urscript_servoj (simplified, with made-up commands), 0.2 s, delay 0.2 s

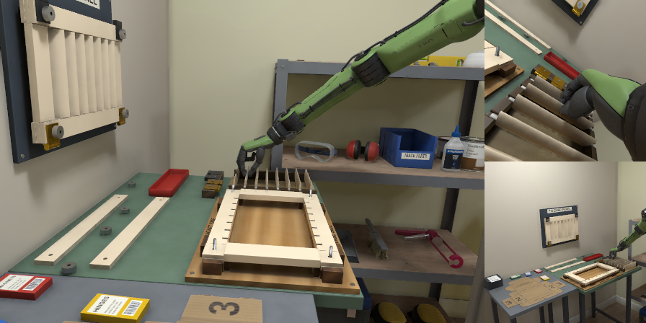R joints -32 61 35 11 96, 148 -789 46, 11 -15 -98, 56 -81 19, 0, tips 15 39 124, 24 54 125, 6 55 125, -10 40 59. Torso joints 841. Base. Camera 1094 -77 364, -77 -60 -23, -62 78 4
servoj([-0.5651, 1.0595, 0.6079, 0.1909, 1.6747])
rq_move(254)
set_thumb([0.015, 0.039, 0.124])
set_index([0.024, 0.054, 0.125])
set_middle([0.006, 0.055, 0.125])
set_ring([-0.010, 0.040, 0.059])
set_torso([0.841])
set_base([0.000, 0.000, 0.0000])

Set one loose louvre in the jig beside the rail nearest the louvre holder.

servoj([-0.5579, 1.0562, 0.6018, 0.1932, 1.6672])
rq_move(255)
set_thumb([0.017, 0.059, 0.116])
set_index([0.022, 0.045, 0.121])
set_middle([0.005, 0.045, 0.120])
set_ring([-0.010, 0.041, 0.057])
set_torso([0.877])
set_base([0.000, 0.000, 0.0003])
